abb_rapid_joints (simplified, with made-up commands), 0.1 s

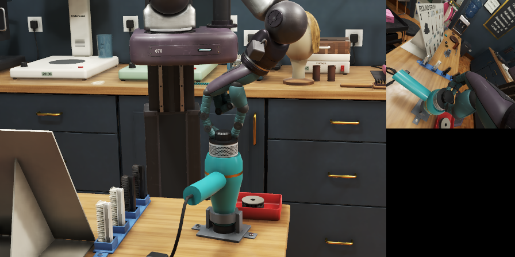R joints -9 63 21 66 138 -87 -27, 580 94 210, 0 0 -100, -41 -91 0, 24, tips 12 27 124, 24 67 126, 5 66 125, -10 43 56, -22 42 51. Torso joints 848. Base. Camera 1663 -15 497, -97 4 -25, 5 100 -2
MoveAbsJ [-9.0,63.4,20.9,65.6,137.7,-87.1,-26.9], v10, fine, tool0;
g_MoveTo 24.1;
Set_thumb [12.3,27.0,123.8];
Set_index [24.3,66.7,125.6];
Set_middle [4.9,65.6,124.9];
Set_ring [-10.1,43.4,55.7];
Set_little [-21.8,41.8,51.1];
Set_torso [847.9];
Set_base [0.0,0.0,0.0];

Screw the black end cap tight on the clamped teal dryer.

MoveAbsJ [-8.6,65.2,20.9,61.6,141.3,-90.7,-22.6], v200, fine, tool0;
g_MoveTo 9.5;
Set_thumb [23.5,64.0,106.8];
Set_index [20.8,45.5,118.3];
Set_middle [5.1,47.7,117.0];
Set_ring [-10.2,43.6,55.5];
Set_little [-21.9,41.7,51.5];
Set_base [-0.1,-0.1,0.0];
